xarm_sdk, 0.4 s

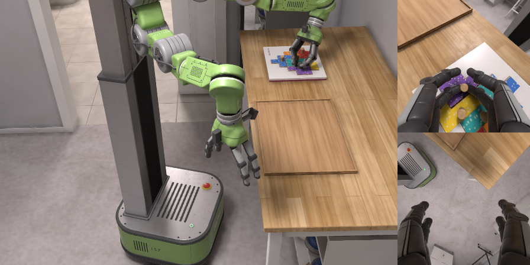R 426 -541 1068, 4 0 -100, 83 -56 3, 126, tips 18 -74 147, 18 74 147, -18 74 147, -18 -74 147. L 519 205 946, -24 -56 -79, -92 38 1, 10, tips 18 13 147, 18 -13 147, -18 -12 146, -18 14 146. Base. Camera 637 -1436 1923, -24 74 -63, 96 28 -4
right.set_servo_cartesian([426.3, -540.8, 1068.3, 178.2, -1.5, 56.3])
right.set_gripper_position(850)
right.move_thumb(18.4, -73.8, 146.7)
right.move_index(18.4, 73.6, 146.7)
right.move_middle(-18.4, 73.6, 146.7)
right.move_ring(-18.4, -73.6, 146.7)
left.set_servo_cartesian([518.6, 204.7, 946.2, 179.4, -37.4, -112.2])
left.set_gripper_position(66)
left.move_thumb(18.4, 12.7, 146.8)
left.move_index(18.4, -13.1, 146.6)
left.move_middle(-18.4, -11.6, 146.3)
left.move_ring(-18.4, 14.0, 146.4)
base.move(0.0, 0.0, 0.0)

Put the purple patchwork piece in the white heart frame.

right.set_servo_cartesian([426.5, -541.0, 1068.1, 178.2, -1.6, 56.3])
left.set_servo_cartesian([518.6, 204.5, 946.3, 179.5, -37.4, -112.3])
left.set_gripper_position(121)
left.move_thumb(18.4, 17.5, 146.8)
left.move_index(18.4, -17.8, 146.6)
left.move_middle(-18.4, -15.1, 146.6)
left.move_ring(-18.4, 17.8, 146.7)
